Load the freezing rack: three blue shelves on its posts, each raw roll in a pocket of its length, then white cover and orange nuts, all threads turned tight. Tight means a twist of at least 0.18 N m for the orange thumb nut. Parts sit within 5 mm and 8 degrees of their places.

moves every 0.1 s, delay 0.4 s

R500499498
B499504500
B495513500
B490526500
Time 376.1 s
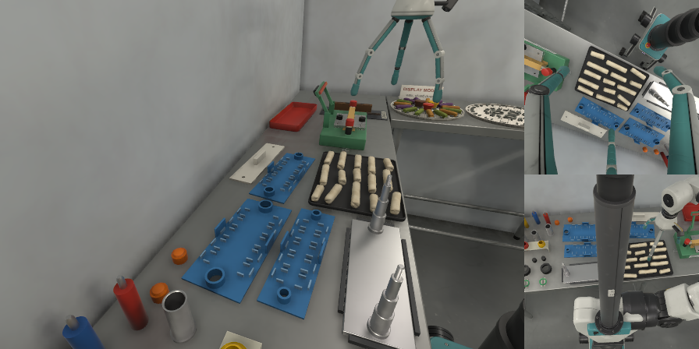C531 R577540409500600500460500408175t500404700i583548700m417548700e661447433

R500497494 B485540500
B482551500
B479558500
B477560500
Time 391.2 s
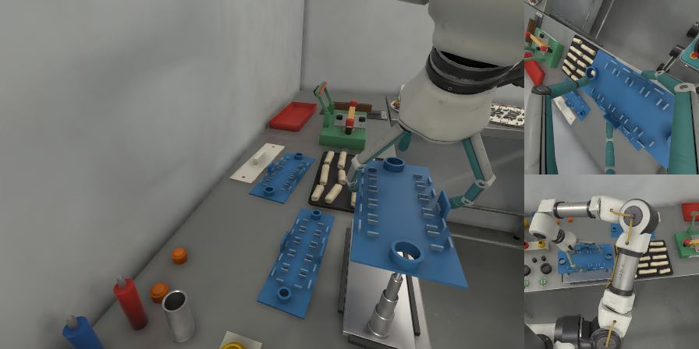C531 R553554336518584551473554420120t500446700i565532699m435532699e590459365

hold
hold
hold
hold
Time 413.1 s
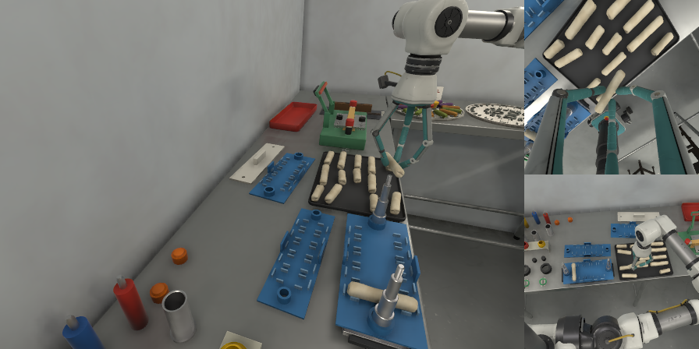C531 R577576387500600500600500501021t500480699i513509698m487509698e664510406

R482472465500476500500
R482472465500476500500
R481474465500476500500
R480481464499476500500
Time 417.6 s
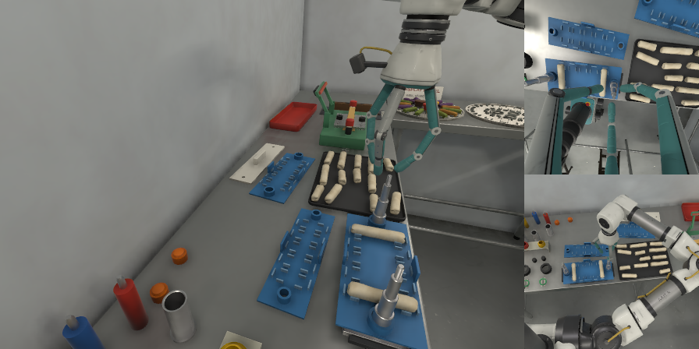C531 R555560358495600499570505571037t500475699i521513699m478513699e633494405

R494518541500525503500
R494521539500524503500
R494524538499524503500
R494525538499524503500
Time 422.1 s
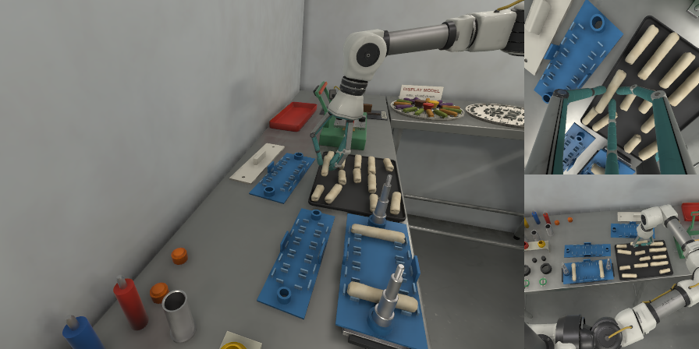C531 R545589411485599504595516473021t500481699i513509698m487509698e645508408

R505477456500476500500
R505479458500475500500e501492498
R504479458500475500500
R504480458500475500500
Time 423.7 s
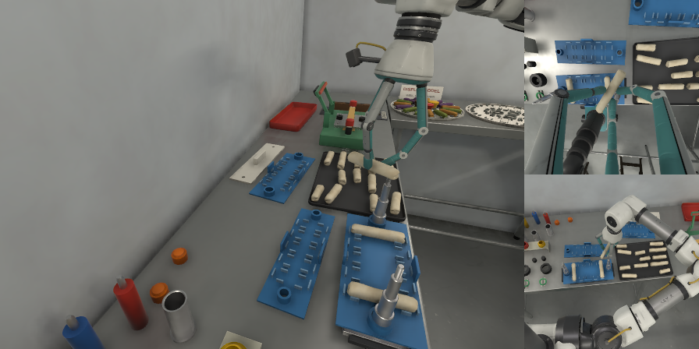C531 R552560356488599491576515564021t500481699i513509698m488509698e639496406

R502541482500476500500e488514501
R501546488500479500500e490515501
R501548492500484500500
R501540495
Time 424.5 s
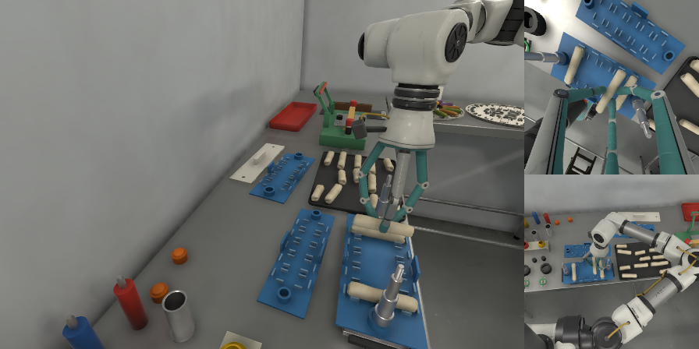C531 R554584341495599486534515593021t500481699i513509698m488509698e627502405

hold
R500503498
R500507498
R501510498
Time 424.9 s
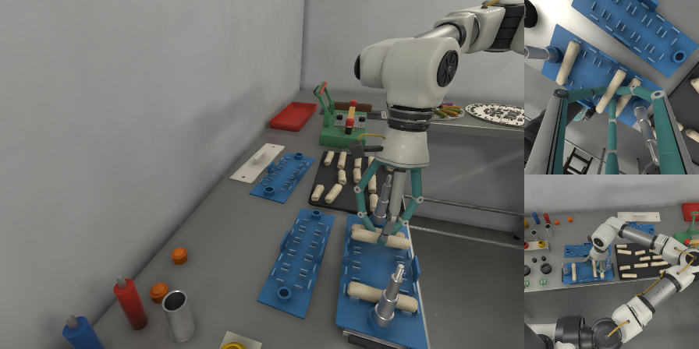C531 R554590340495599486532515594021t500481699i513509698m488509698e626505405

R501510498t500505499i498497500m503496499
R501508499t500502499i500499500m500498500
R500506499t500497500i505502501m494501501
Rt500494500i508503501m491503501
R501499499t500494500i508503501m491504501
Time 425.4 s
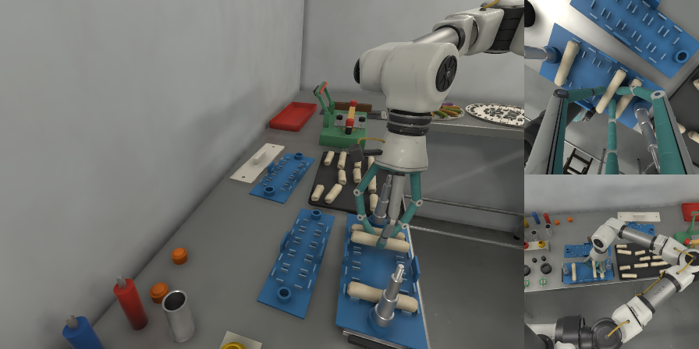C531 R554592340495599485532515593021t500481699i513509698m488509698e626506405

R501493499
R501486499t500499500m498501500
R501472500
R501459501e510484500
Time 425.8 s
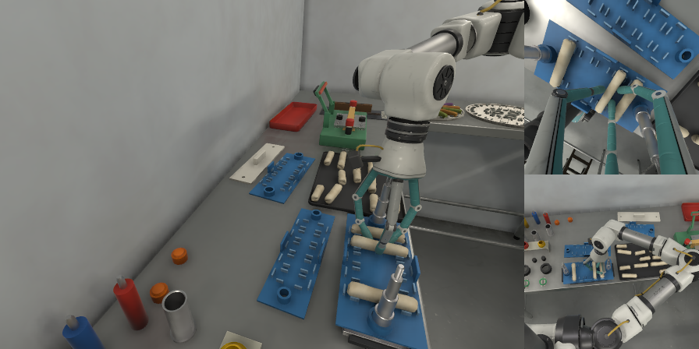C531 R554594340495599486532515593029t500478699i517511699m483510699e625507406

R503445504
R504438509500502500500
R507439516500507499500
R510446524501513498500
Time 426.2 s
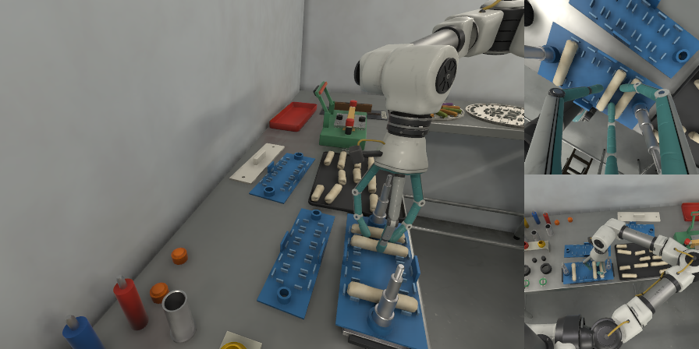C531 R554591340495599485532515593038t500474699i522512700m478513700e626506406

R513457530501519498500
R514468534501522498500
R515479537501523498500
R516487540501524497500e532505501
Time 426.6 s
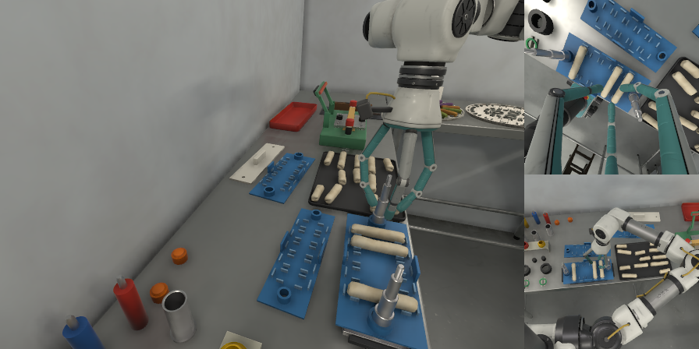C531 R555572343495599486534515593038t500475699i522512700m478513700e631500406

R516495541502524497500e531507501
R516500542502524497500e530508500
R516504541502524497500
R516508541502524497500
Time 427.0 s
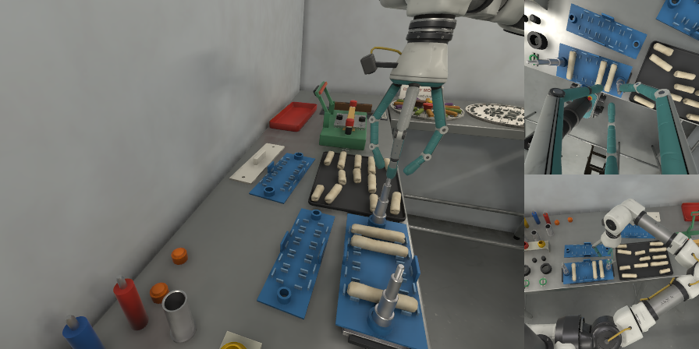C531 R559560355493599488555514582038t500475699i522512700m478513700e641499406

R516511540501524497500
R516513540502523498500
R516515539502523498500
R515516539502524498500
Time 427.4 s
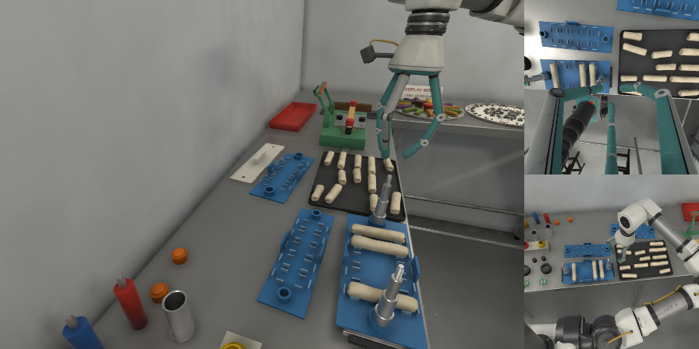C531 R564559370494599491576511564038t500475699i522512700m478513700e651501407

R514518538502524497500
R514518538501524497500
R515519538502524497500
R515520537502524498500
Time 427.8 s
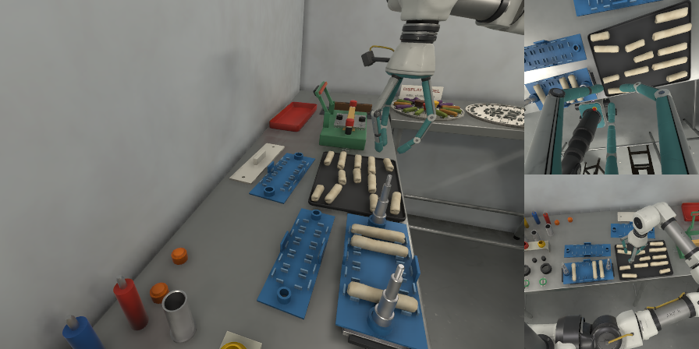C531 R569564384494600494591508541038t500475699i522512700m478513700e659506407

R515520537502524498500
R514521537502523498500
R514522538501523498500
R514523538502523498500
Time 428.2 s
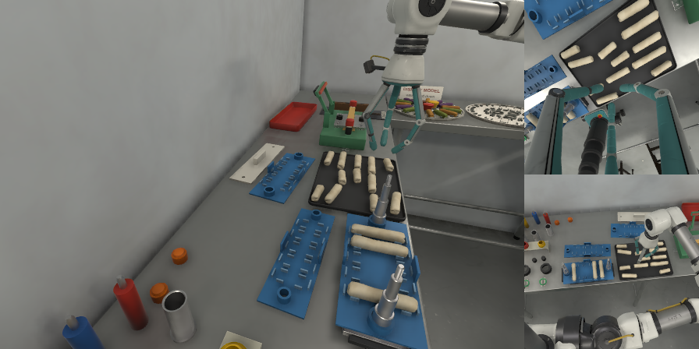C531 R573571397496600496599504515038t500475699i522512700m478513700e664510406

R515525538501519498500
R514527535501514498500
R510525525
R506520513501503500500
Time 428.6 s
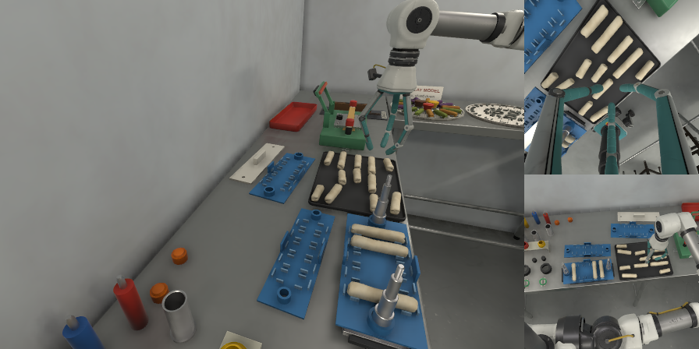C531 R578578411498600498599502487038t500475699i522512700m478513700e668513406

R502511504
hold
hold
hold
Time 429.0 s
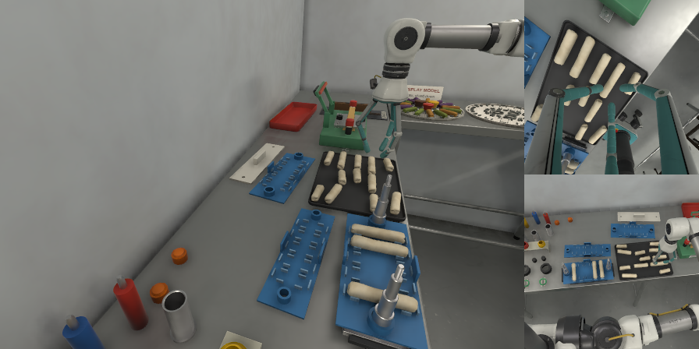C531 R582587423500600499595499469038t500475699i522512700m478513700e670515405

hold
R500506498
R500514498
R501522498
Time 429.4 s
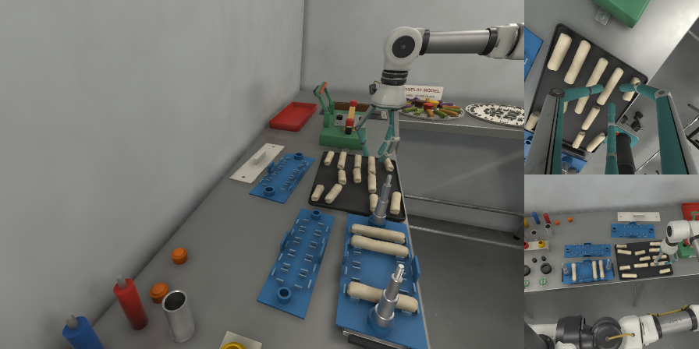C531 R583590424500600500595500469038t500475699i522512700m478513700e670515405

R501522499t500502500i497499500m503499500
R501517499t500504500i496498500m505498500
R500509499t500504500i496498500m504498500
Rt500504500i496497500m504497500
Rt500504500i496498500m503498500
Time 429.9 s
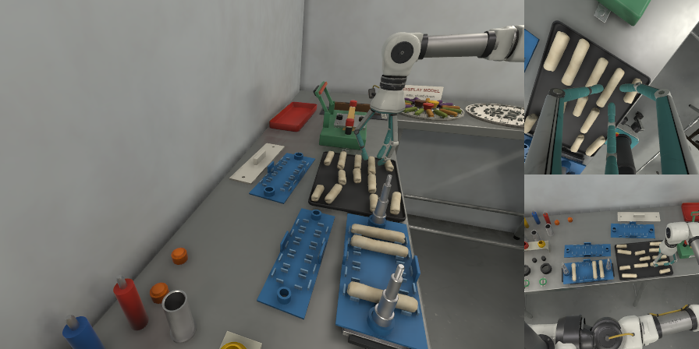C531 R582594424500600500595500469038t500475699i522512700m478513700e670516405

Rt500501499i498498499m502498499
R501498498t500504499i495496498m506496498
R501493498m505496498
R501486497t500506499
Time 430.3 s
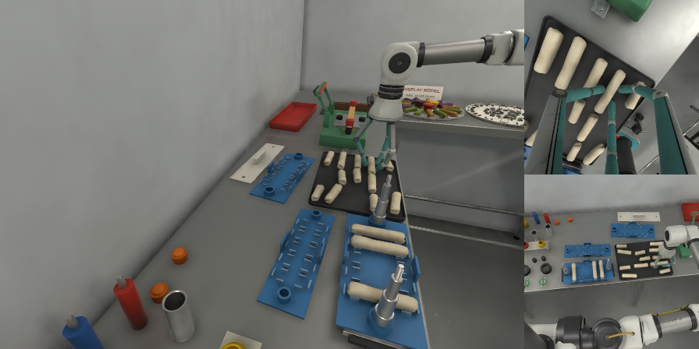C531 R582599424500600500595500469029t500479699i518510700m482511700e670516405

R498476493t500505499i496497499m504497499
R496469486500499500500e498493501
R490465473500493500500e495492502
R486465462500487500500e491491503
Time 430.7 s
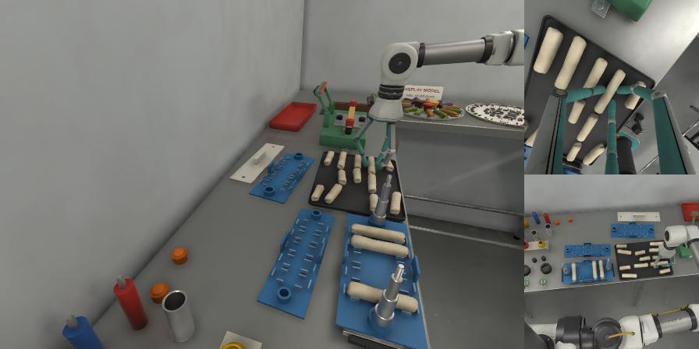C531 R583598424500600500595500469023t500480699i514509699m486509699e670516405

R485468455500481499500e488491504
R484471454500478499500e487491503
R484473454500476500500e485490504
R485474455500476500500e484490503
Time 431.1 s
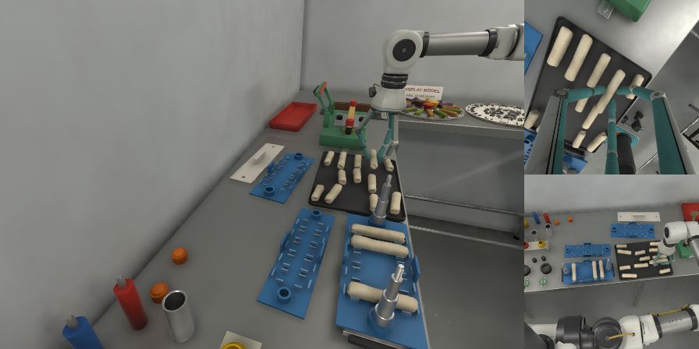C531 R581590421499600500596500470021t500480699i513508699m487509699e670515405

R484475455500475500500e482489503
R484476455500475500500e481487502
R484477454500475500500
R485477454499476500500i498497499m501497499
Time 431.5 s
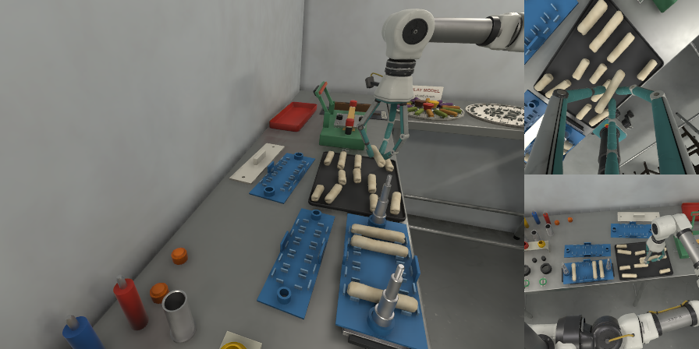C531 R576580404500600500600500497021t500480699i513508699m488508699e664510406

R485477455499476500500
R484477455499476500500
R484478454500476500500
R484479453500476500500i498498499m503498499e469483498
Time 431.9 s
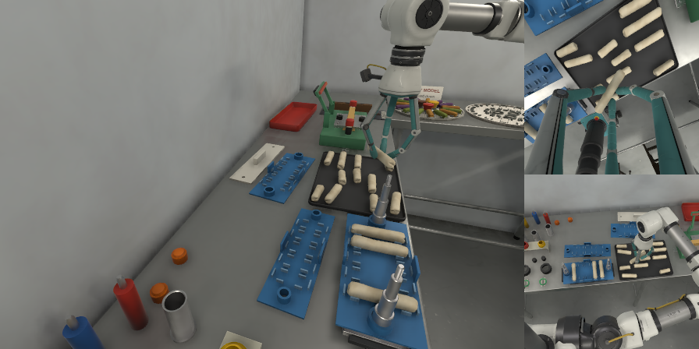C531 R571573391500600501598500522021t500480699i513508699m488508699e658507407

R484481452500475500500e469481497
R484483452500475500500e467480495
R483486452500475500500
R483489451499476500500
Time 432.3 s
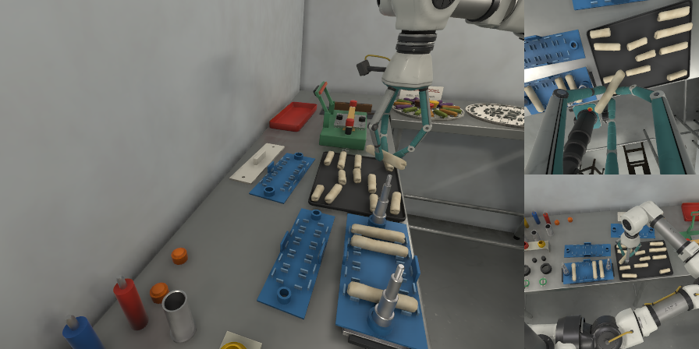C531 R566566376500600500588500548021t500480699i513508699m487508698e649502407

R483495451499476500500
R483501451499476500500
R483512452500476500500
R484523453500478500500e461499491
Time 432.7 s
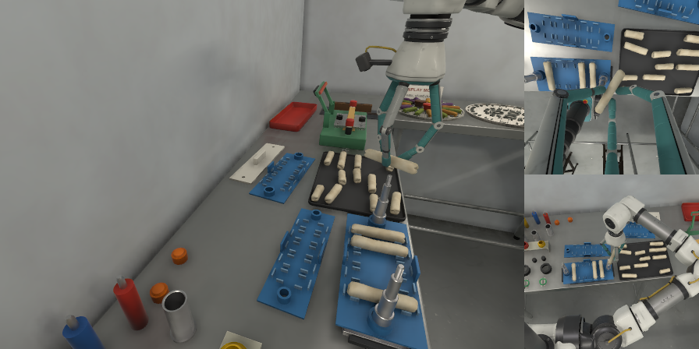C531 R560560359500600501568499574020t500481699i513508698m488509698e633493404

R486539460500483500500e464506492
R489551467499489500500
R493556478m501497499
R497554487
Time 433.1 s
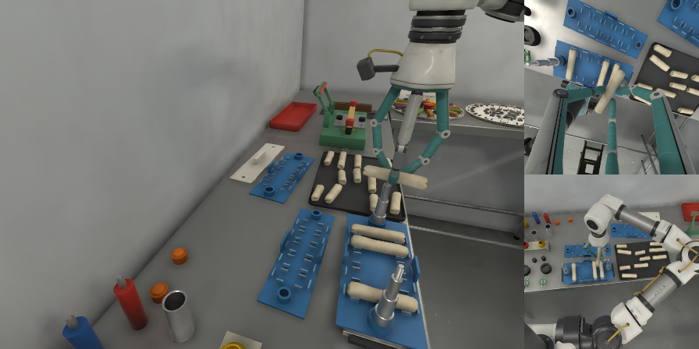C531 R555560345500600500548500588020t500481699i513508698m488509698e622491402

R499542494500499501500
R501529497
R501515498
hold
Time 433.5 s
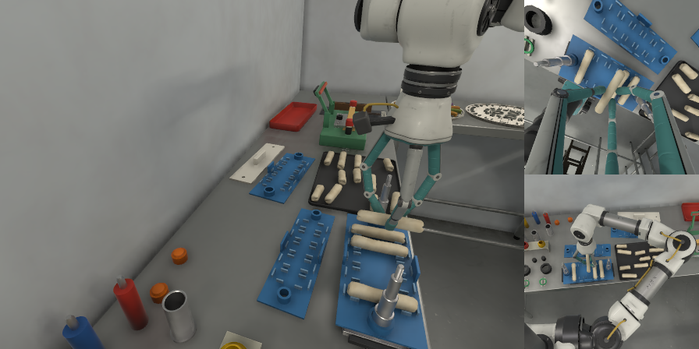C531 R551575333501600500533499594020t500481699i513508698m488508698e610494398

hold
hold
R499505498
R499511498e499502500
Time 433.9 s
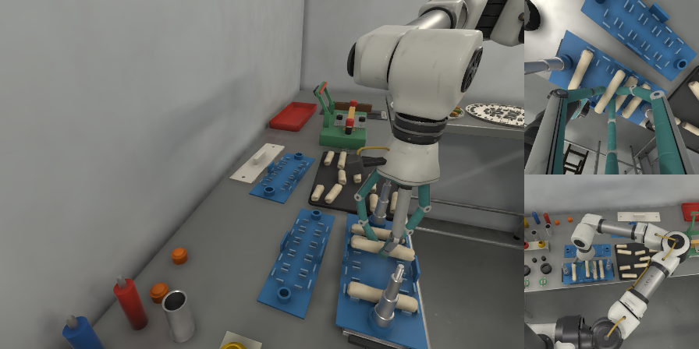C531 R551587332500600500532500595020t500481699i512508698m488508698e607499398

R499516498e498505500
R500516499t500503499m502498499
R501513499t500501500i500499500m501499500
R501508499t500499500i501500500m499500500
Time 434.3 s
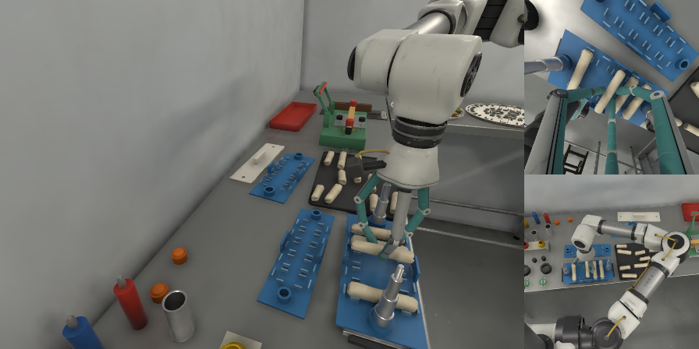C531 R551589331500600500532500595020t500481699i512508698m488508698e607500398

R500503499t500499500i501501500m498501500
R500499499t500498500i502501500m498501500
R501493499t500498500i503501500m497501500
R501485499t500496500i506503500m494503500
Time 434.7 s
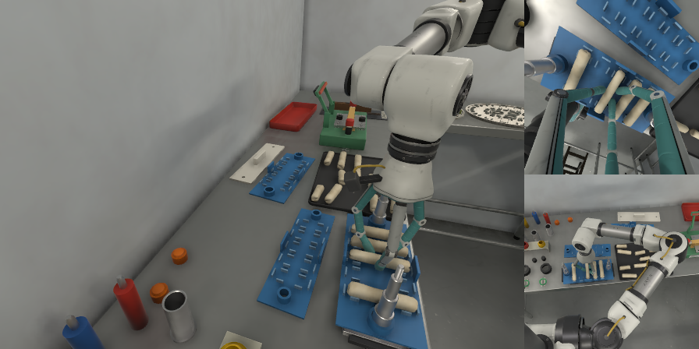C531 R551594331500600500532500595021t500480699i513509698m487508698e605501398

R501471500i506503501m494503501
R501457501500502500500i505502501m495502501
R501445506500508500500
R502440513500514500500e525477503
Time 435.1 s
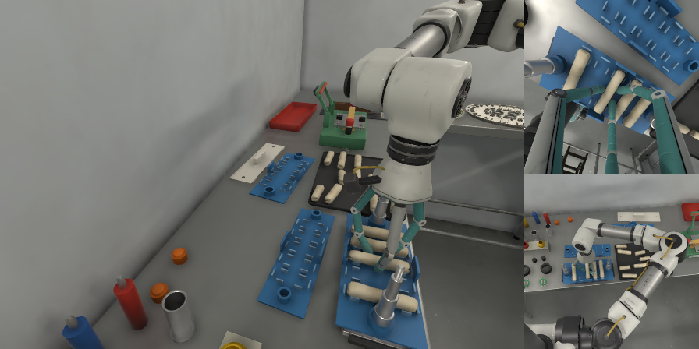C531 R551594332500600500532500595027t500477699i515510698m485510698e605502398

R504442522500519501500i501500500
R506449531500522501500
R507459540500524501500
R508469548500525500500
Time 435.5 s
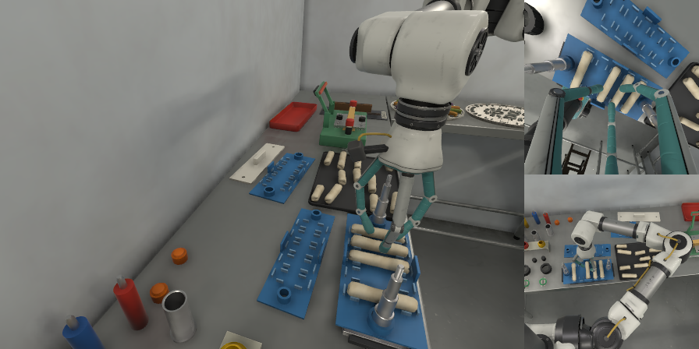C531 R551580333500600500536500593037t500475699i521512699m479512699e608497398

R508480553500525500500
R509489556500525500500e542509510
R509497557500524501500e540511508
R510502557500524501500e539512507
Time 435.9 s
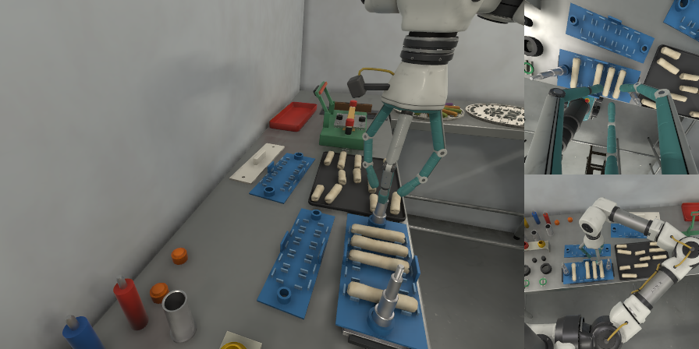C531 R552564344498600500559501581037t500475699i522512699m479512699e619492401

R509506557500524501500
R509509557500525501500
R509512556501525500500
R509514555501524500500
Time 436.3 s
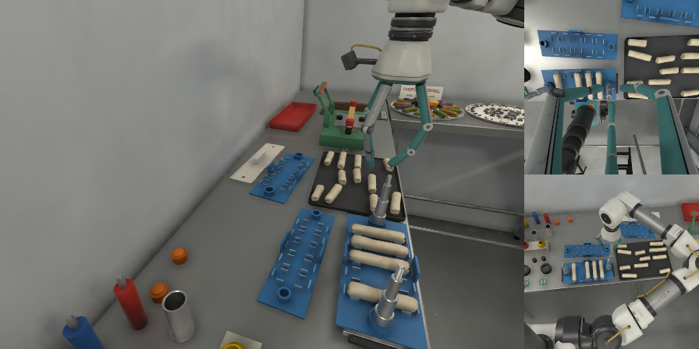C531 R554560363498600499579502561037t500475699i522512699m479512699e633494404

R509516555501524500500
R509516555500524501500
R509517555500525501500
R509517554500525501500e516509499
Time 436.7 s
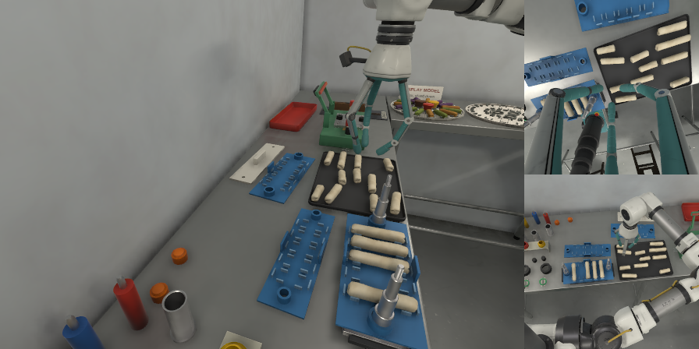C531 R557564383497600499593503536037t500475699i522512699m479512699e643499406

R508519554501525501500
R508519554501524501500
R508522554501524501500
R509526553501523501500
